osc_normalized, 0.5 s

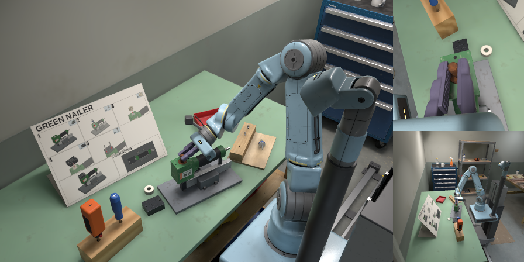R 436 102 184, 29 85 -45, 94 -33 -1, 10. Base. Camera -189 726 1016, 52 -57 -64, -74 -67 0

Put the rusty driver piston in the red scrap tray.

[0.002, 0.004, 0.121, 0.000, -0.004, 0.226, 1.00, 0.000, 0.000, 0.000]
